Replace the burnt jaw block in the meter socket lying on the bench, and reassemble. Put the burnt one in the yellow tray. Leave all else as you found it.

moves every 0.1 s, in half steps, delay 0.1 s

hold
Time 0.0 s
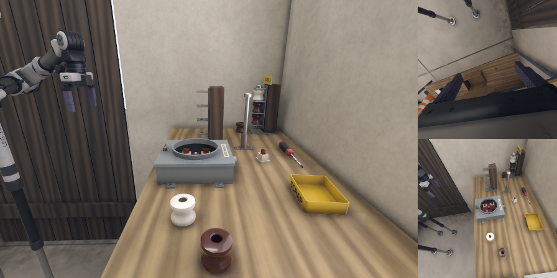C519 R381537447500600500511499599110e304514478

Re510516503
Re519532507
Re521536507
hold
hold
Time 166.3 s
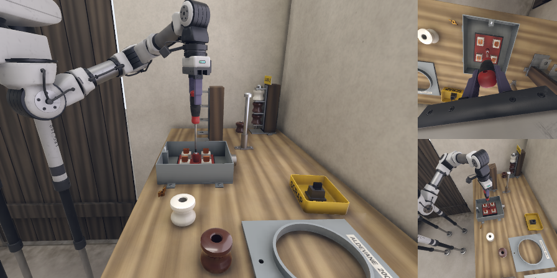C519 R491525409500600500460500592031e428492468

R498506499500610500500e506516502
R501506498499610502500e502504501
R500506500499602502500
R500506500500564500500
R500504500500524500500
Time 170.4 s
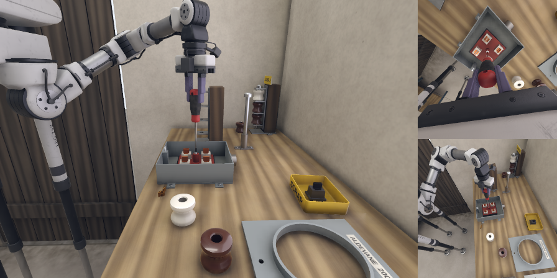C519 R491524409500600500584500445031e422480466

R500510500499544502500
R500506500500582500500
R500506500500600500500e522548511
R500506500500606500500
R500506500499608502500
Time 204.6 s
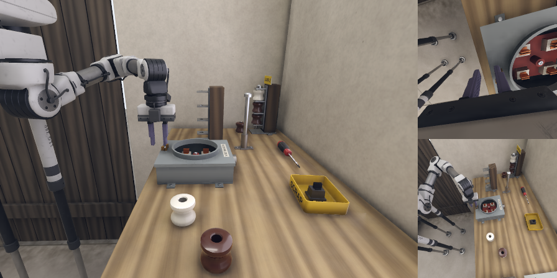C519 R461560412500600500600500505029e401499481

R518500468
R506500460
R496500457e531500489
R480500469
R471500485
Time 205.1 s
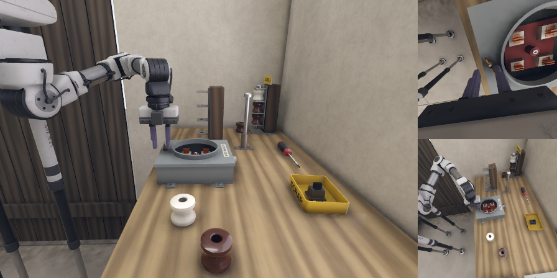C519 R463560404500600501600499505030e410498477

R470500501
R472500517
R481500534
R493500544
R504500541
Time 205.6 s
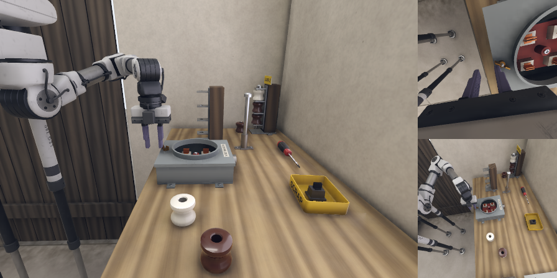C519 R457560407501600500600499505030e405498480

R516500530
R528502513
R532502497
R530500484
R520500470
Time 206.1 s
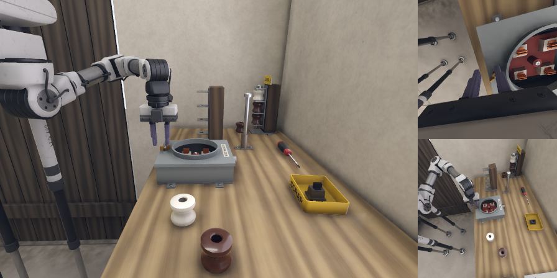C519 R463560412500600500600500505030e403499481

R510500476
hold
hold
hold
R504500499500500500489
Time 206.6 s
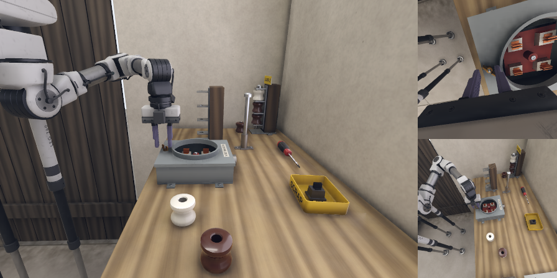C519 R465560408500600501600500505030e408498478

R508504500
R506510500
R502514501
R500512500
hold
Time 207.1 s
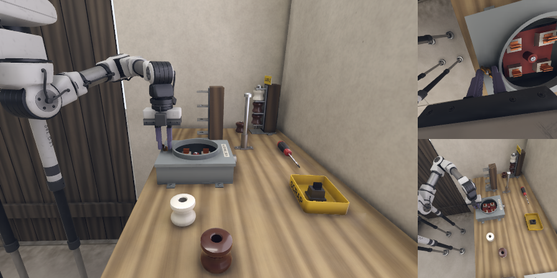C519 R466562408500600501600500505019e409499478

R500500500
R500500500500500500481
hold
hold
hold
R500500500500506500500e501512502
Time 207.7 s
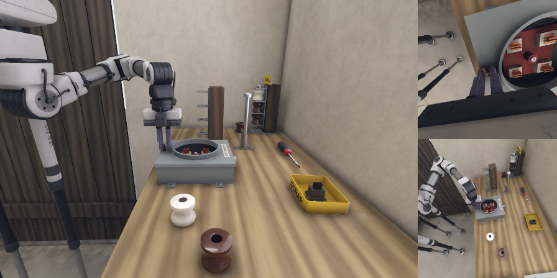C519 R466562408500600501600500505012e409499478

R500500500500538500500
R500500500500572500500
R500500500499588502500
R500500500499590502500
R500500500500590500500
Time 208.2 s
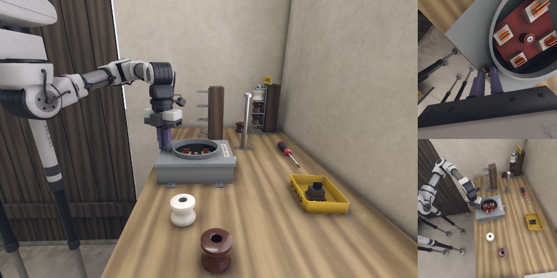C519 R466562408500600501589500455012e410504479

R500500500498592499500
R500500500498594499500
R500500500500594500500
R500500500500594500500e506528502
R500500500500590500500
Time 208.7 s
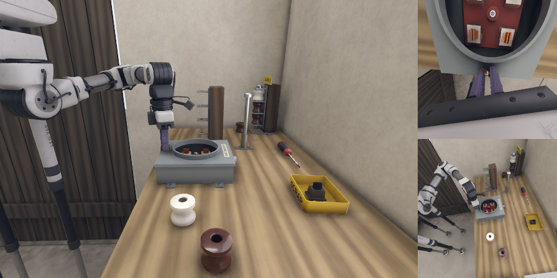C519 R466562408501600501528500404012e411509480

R500500500500560500500
R500500500499528502500
hold
hold
R500500500500508500510
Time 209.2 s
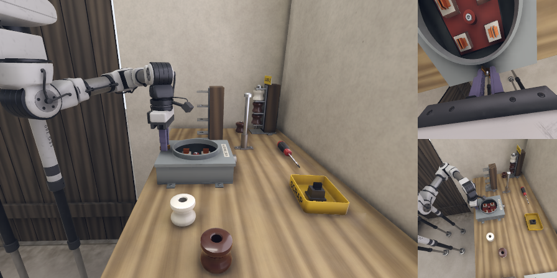C519 R466562408500600500496500400013e411512480

R500500500500506500507
hold
hold
hold
hold
R500496500
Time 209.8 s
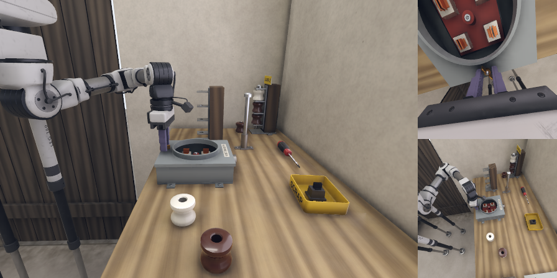C519 R466562408501600500494500400020e411512480

R500478500
R500458500500500500540
R500444500500500500540
R500436500500500500540
R500426500500500500540e491434489
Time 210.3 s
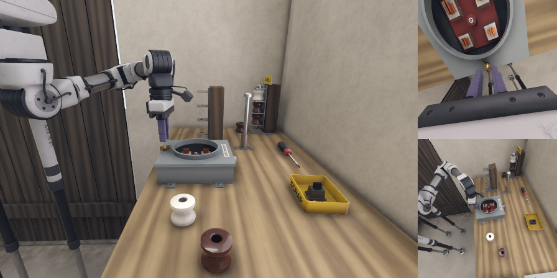C519 R466553408501600500494500400027e411508479

R502418501500500500536e487426488
R500426500e493446488
R500446500
R500472500
hold
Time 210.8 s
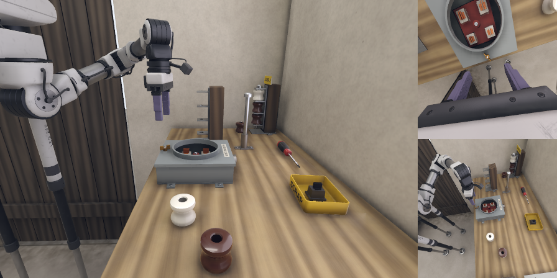C519 R466535408501600500493500400070e409495477

R500500500
hold
hold
hold
hold
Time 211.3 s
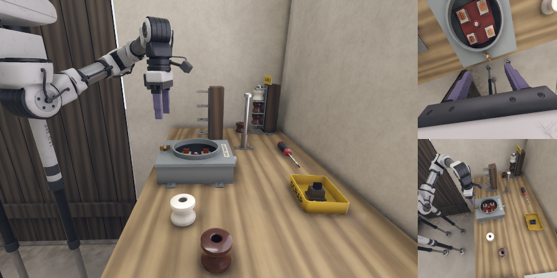C519 R466535408501600500493500400070e409494477

hold
hold
hold
hold
hold
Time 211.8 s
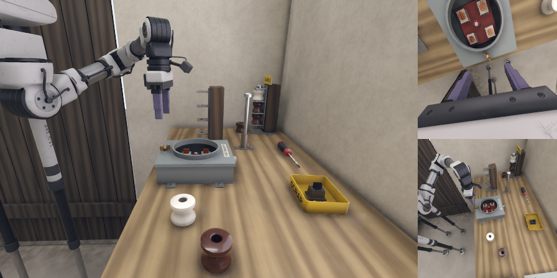C519 R466535408501600500494500400070e409494477

done
